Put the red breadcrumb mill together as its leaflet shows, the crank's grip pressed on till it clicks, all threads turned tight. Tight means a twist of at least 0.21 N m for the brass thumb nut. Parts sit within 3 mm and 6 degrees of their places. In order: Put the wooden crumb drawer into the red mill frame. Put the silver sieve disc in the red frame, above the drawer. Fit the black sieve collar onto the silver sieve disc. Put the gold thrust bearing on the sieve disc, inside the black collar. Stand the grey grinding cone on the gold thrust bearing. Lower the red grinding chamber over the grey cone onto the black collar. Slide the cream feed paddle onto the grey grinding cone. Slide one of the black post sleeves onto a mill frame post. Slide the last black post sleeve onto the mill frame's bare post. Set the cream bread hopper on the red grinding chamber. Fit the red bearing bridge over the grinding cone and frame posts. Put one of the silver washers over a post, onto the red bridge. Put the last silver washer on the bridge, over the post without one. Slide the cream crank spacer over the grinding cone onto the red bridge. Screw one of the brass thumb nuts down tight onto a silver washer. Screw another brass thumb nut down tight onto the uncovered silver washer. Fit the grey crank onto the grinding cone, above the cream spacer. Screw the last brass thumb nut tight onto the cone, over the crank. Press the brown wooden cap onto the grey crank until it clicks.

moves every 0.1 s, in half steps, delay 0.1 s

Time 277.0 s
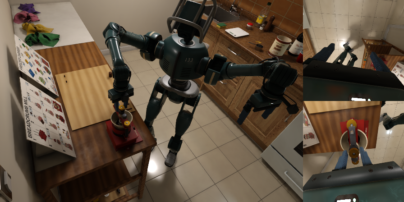C545 R480689419501600499581500558037e461628492 L611644375500600499405499469110e648622432

R500502500500410500500
R500502500500390500500
R500500500500386500500
R500500500498386502500
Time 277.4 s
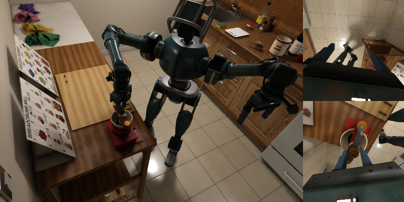C545 R480690419502600499539500592037e459631492 L611644375500600499405499469110e648622432

R500500500498388502500
R500502500500386502500
R500500500500386500500e494512498
R500500500500388500500
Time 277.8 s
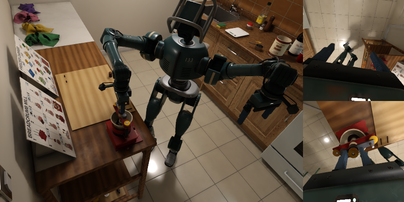C545 R480689419501600499456502590037e457636491 L611644375500600499405499469110e648622432

R500500500498386500500
R500502500498386500500
R500500500498388502500
R500500500498388502500
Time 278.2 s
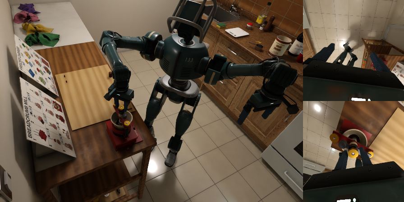C545 R480690419502600499404502527037e456639491 L611644375500600499405499469110e648622432

R502500500500386500500
R500500500500386500500e498510498
R500500500500386500500
R500500500498386502500
